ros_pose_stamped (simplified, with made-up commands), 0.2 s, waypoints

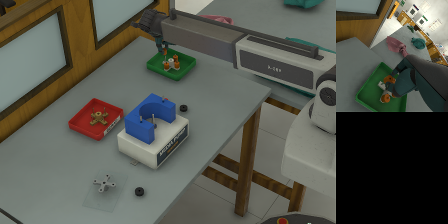R 824 -233 75, 0 0 -100, 1 -100 0, 0, tips 15 34 122, 16 63 122, 7 32 70, -8 29 64, -17 31 56. Base. Camera -203 1195 1337, 43 -60 -67, -82 -57 -2
pose: {position: {x: 0.8239, y: -0.2328, z: 0.0750}, orientation: {x: 1.000, y: 0.005, z: -0.001, w: 0.000}}
gripper: {position: 0.0000}
thumb: {thumb_x: 0.0154, thumb_y: 0.0338, thumb_z: 0.1218}
index: {index_x: 0.0157, index_y: 0.0627, index_z: 0.1222}
middle: {middle_x: 0.0067, middle_y: 0.0323, middle_z: 0.0701}
ring: {ring_x: -0.0075, ring_y: 0.0289, ring_z: 0.0638}
little: {little_x: -0.0167, little_y: 0.0308, little_z: 0.0561}
base: {forward: 0.0000, left: 0.0000, turn_left: 0.000}

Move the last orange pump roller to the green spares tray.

pose: {position: {x: 0.8207, y: -0.2318, z: 0.0700}, orientation: {x: 1.000, y: 0.005, z: -0.001, w: 0.000}}
thumb: {thumb_x: 0.0165, thumb_y: 0.0449, thumb_z: 0.1177}
index: {index_x: 0.0172, index_y: 0.0515, index_z: 0.1194}
middle: {middle_x: 0.0067, middle_y: 0.0320, middle_z: 0.0705}
ring: {ring_x: -0.0079, ring_y: 0.0293, ring_z: 0.0624}
little: {little_x: -0.0160, little_y: 0.0307, little_z: 0.0568}
base: {forward: -0.0001, left: 0.0000, turn_left: 0.000}
